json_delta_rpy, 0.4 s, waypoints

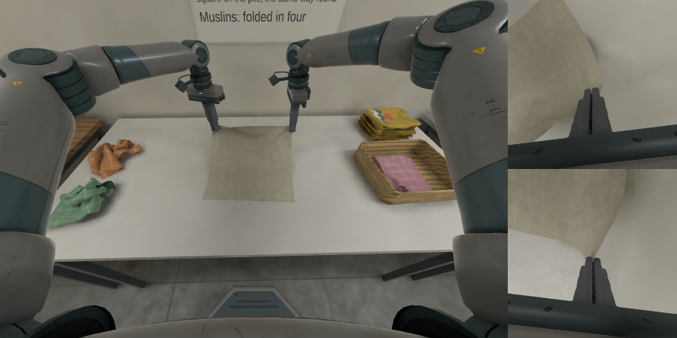R 729 -158 146, -6 -5 -100, 100 0 -6, 2. L 729 158 148, -6 -9 -99, 41 90 -11, 2. Base. Head 0 49. Camera 136 0 574, 66 0 -76, 0 -100 0

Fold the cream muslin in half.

{"right": {"position": {"x": 44.0, "y": 0.0, "z": -30.0}, "rotation": {"roll": 0.0, "pitch": -4.7, "yaw": 0.0}, "grip": 0.00}, "left": {"position": {"x": 44.0, "y": 0.0, "z": -30.0}, "rotation": {"roll": -0.3, "pitch": -4.4, "yaw": 6.8}, "grip": 0.00}, "base": {"forward": 0.0, "left": 0.6, "turn_left": 0.0}, "head": {"pan": 0.0, "tilt": -0.2}}
